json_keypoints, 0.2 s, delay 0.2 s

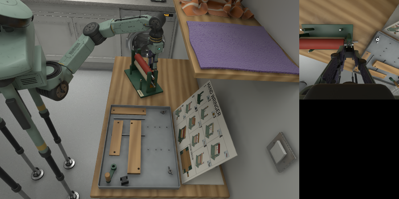R 760 26 230, 0 0 -100, 9 -100 0, 24. Base. Camera 371 -829 890, 29 64 -71, 93 -35 7
{"arm": {"points": [760.4, 26.5, 349.9, 758.3, 47.8, 229.8, 762.1, 4.1, 229.9]}, "base": [0.0, 0.0, 0.000]}

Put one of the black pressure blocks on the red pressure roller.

{"arm": {"points": [760.3, 26.7, 345.0, 759.0, 36.0, 225.0, 760.9, 15.8, 225.1]}, "base": [-0.1, 0.2, 0.000]}
